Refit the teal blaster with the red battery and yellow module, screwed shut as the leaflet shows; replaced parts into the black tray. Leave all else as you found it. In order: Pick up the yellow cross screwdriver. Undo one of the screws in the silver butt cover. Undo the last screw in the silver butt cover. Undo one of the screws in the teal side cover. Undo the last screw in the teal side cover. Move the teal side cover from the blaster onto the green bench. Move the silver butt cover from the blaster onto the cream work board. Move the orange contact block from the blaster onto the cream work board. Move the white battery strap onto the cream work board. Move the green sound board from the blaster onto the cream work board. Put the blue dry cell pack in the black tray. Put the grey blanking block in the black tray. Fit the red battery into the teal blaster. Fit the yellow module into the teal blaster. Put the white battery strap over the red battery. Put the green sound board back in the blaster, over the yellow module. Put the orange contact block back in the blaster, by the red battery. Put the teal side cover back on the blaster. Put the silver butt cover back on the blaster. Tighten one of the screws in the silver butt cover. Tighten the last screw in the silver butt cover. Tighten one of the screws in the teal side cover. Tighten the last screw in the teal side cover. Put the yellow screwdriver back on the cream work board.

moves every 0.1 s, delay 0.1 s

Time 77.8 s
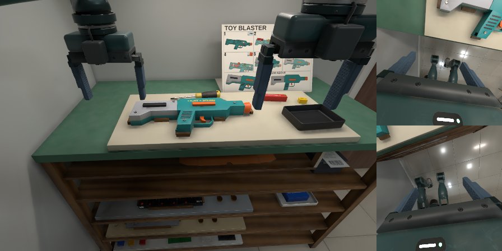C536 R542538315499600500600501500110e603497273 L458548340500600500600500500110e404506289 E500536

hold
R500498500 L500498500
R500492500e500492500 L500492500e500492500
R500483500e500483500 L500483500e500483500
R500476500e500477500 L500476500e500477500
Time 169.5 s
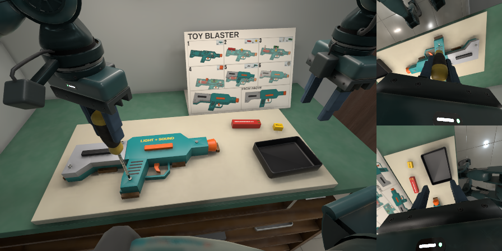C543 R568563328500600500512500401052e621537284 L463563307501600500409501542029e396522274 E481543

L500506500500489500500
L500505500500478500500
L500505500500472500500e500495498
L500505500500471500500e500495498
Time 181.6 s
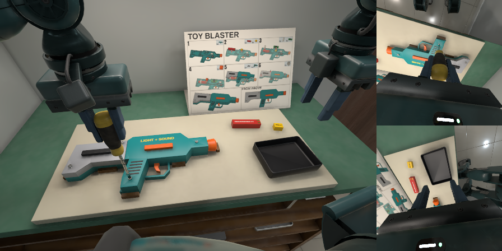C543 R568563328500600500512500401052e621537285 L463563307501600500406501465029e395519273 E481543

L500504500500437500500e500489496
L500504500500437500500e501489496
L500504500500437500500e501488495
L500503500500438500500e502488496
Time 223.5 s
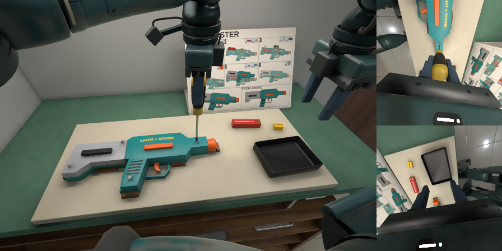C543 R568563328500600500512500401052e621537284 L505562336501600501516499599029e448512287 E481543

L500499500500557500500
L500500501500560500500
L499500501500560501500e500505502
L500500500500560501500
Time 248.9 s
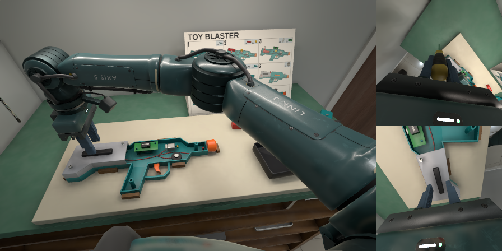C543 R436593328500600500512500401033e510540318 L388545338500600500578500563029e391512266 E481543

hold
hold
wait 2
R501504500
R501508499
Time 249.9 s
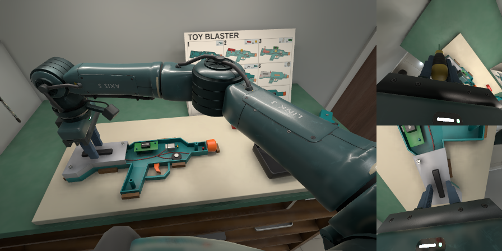C543 R436598328500600500512500401033e510543318 L388545338500600500578500563029e391512266 E481543

R500503500
hold
hold
R500500500500500500467
hold
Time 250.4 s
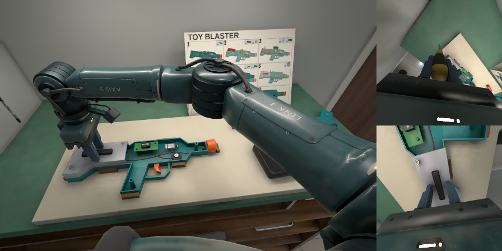C543 R436600328500600500512500401033e510544318 L388545338500600500578500563029e391512266 E481543

hold
hold
hold
hold
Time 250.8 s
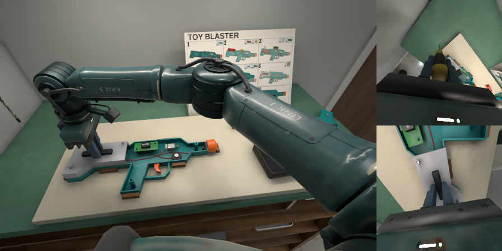C543 R436600328500600500512500401015e510544318 L388545338500600500578500563029e391512266 E481543

R500499500
R500498500
R500494500
R500490500
R500489500
R500491500
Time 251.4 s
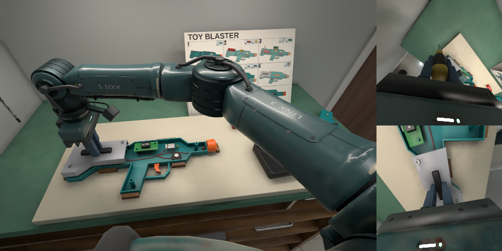C543 R436597328500600500512500401015e510542318 L388545338500600500578500563029e391512266 E481543

R500494500
hold
R500499500
hold
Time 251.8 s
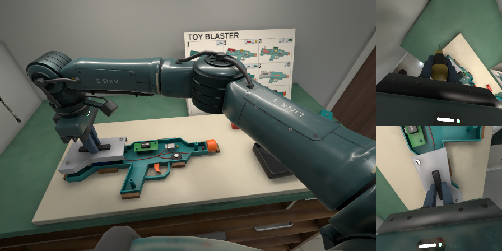C543 R436595328500600500512500401015e510541318 L388545338500600500578500563029e391512266 E481543

hold
R500495500
R501489501
R504486506
R510487513499502500500
R518491525499504500500
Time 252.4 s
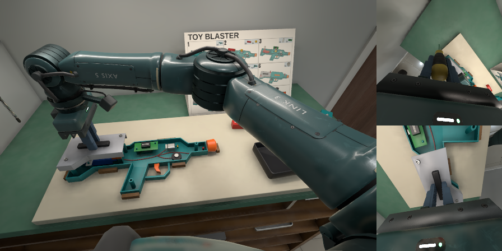C543 R437591329500600500512500401015e511539319 L388545338500600500578500563029e391512266 E481543

R525496535500505500500
R531500543500507500500
R533503545500507500500
R532504544500507500500
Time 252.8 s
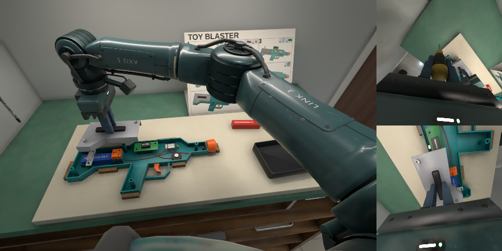C543 R447589343500600500504500400015e519538323 L388545338500600500578500563029e391512266 E481543

R528505539500506499500
R521509529500505499500
R513513518501503500500
R506513509
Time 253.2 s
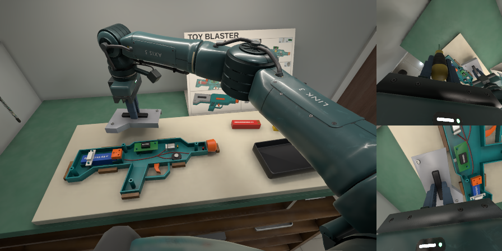C543 R459592360500600499495499400015e526540325 L388545338500600500578500563029e391512266 E481543

R502512503
R500514500
R500518500
R500516499
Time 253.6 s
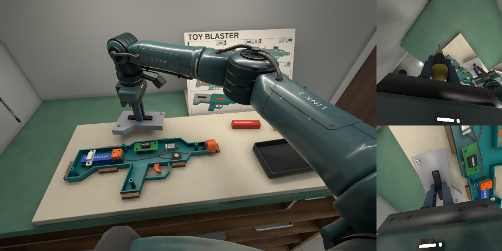C543 R460597361500600500494500400015e526542326 L388545338500600500578500563029e391512266 E481543

R500512499
R500509500
R500509500
R500507500
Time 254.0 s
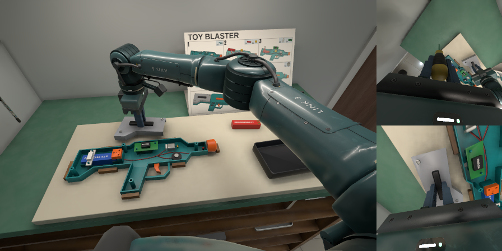C543 R460603361500600500494500400015e526546325 L388545338500600500578500563029e391512266 E481543

R500505500
hold
hold
hold
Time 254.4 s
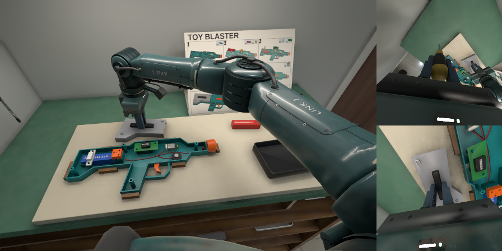C543 R460604361500600500494500400015e526546325 L388545338500600500578500563029e391512266 E481543

R500501500
R499501500499500500515 L500500500500501500500
R499500500 L502501499500506499500
R500500500500500500500 L505502498501512498500
R500496500 L509505495501522496500
R500492500 L513507493502531495500
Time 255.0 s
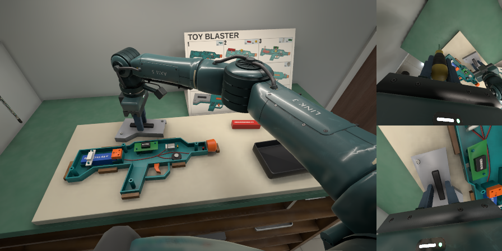C543 R460604361500600500494500400030e525546325 L390545337502600501585498553029e389513264 E481543

R500487500 L516508492503537494500
R500484499500499500506 L517508492504540494500
R499485497500495500500 L518509491505542494500
R497489493500488500500 L518509491506542494500
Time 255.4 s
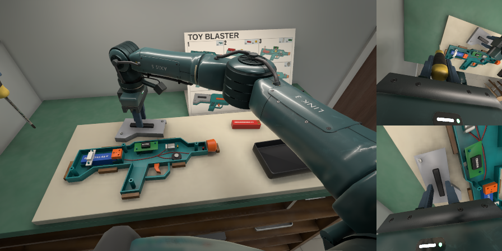C543 R460600361500600500495500400031e526544325 L395548334510599502599490508029e385517261 E481543

R494492486500477500500 L517509491507541494500
R492494479500467500500 L517508491508541495500e492509492
R491496475499460500500 L517508491509541495500e492509491
R490497473499457500500 L518508491510541495500e492511492
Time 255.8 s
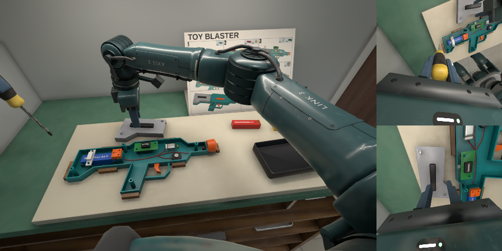C543 R457595354500600500533500406036e526542326 L404552330521598503580485442029e380522257 E481543

R489497472500455500500 L517509492511540494500e492512493
R489498471500454500500 L517509491511539495500
R490498472500454500500 L516511493511534496500
R490498473500455500500 L515513494509528496500
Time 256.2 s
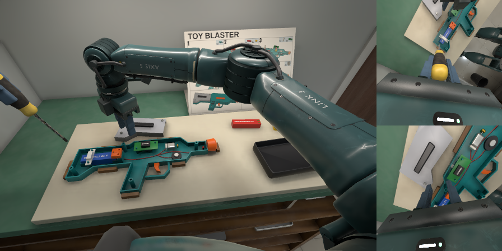C543 R453594342500600500584500446036e525541325 L411556326530595504534493406029e376528254 E481543

R490499474500458500500 L512516496506518497500
R491501476499462500500 L509517499503509499500
R494504483499472500500 L506514500501503500500
R496506489500482500500 L504509500
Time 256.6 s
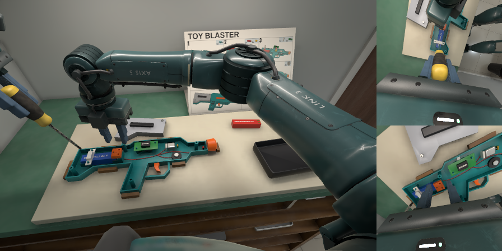C543 R449594332500600500600500501036e523541325 L416562325534594504512500401029e375532254 E481543

R498505495500491500500 L501505500500500500500
hold
R500500500
hold
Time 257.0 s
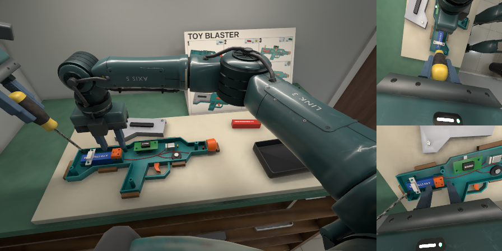C543 R448596330500600500599500513036e522542324 L416564325534594504512500401029e375533253 E481543

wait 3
R500504500 L502501500
R500508500500501500500 L503503500
R500513500 L504505501
R500515499 L504506501501500500500
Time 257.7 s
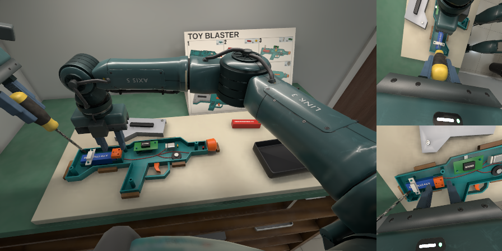C543 R448598330500600500599500512036e522543324 L417565325534594504512500401029e375533254 E481543

R500513499 L503506500
R500508500500500501464 L502505500
R500504500 L502504500
L502504500
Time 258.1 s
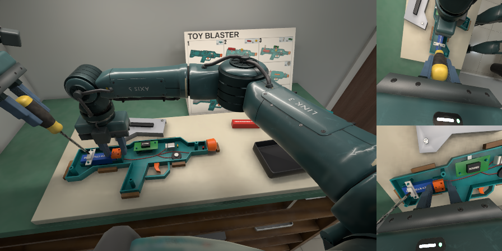C543 R448602330500600500599501511028e523545324 L418567325534594505512501401029e375534253 E481543

R500500500 L501504500
R500498500
R500496500
R500493500
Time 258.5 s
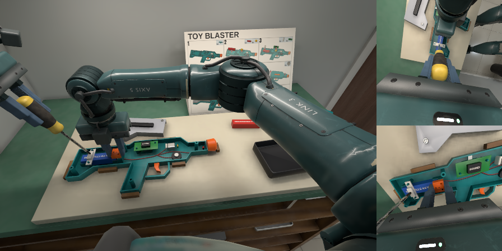C543 R448602330499600500599501511024e523545324 L418567325534594505512501401029e375534253 E481543

R500493501
R500494501
R500495501
R500496500
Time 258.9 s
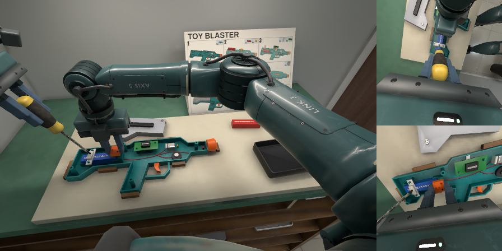C543 R448599330499600500599501511024e523544324 L418567325534594505512501401029e375534253 E481543

hold
hold
hold
hold
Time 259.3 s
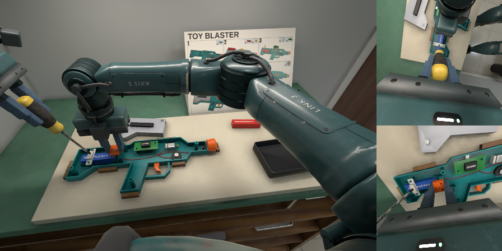C543 R448598330499600500599501511024e523543325 L418567325534594505512501401029e375534253 E481543

hold
R500496500 L499501500
R501491500 L497496500
R506487496501500499500 L495488499e501490500
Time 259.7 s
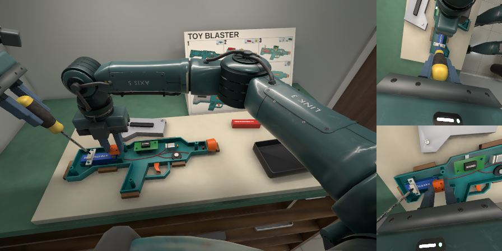C543 R448597330499600500599501511024e523542324 L418567325534594504512500401029e375534253 E481543

R513486490 L492479500
R525490481 L485475503499500503500
R536496473 L477474507499500507500
R544501467 L467474514499500511500
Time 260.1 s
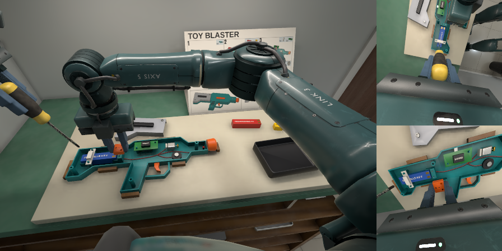C543 R458593322500600501599500512024e532540327 L412557326530595503512500401029e377528255 E481543

R548502464 L459474519498500515500
R546503465 L456476521498500517500
R541505468 L459478520499500517500
R531510476 L467483515499500513500
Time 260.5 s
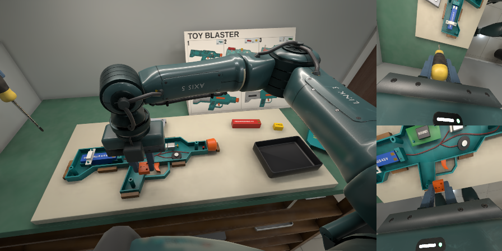C543 R476594308500600501599500512024e547541329 L394547335508600501511500401029e386519264 E481543

R520514484499501499500 L478488510499500509500
R509514492 L489495506
R503513497499500500500
R501516500
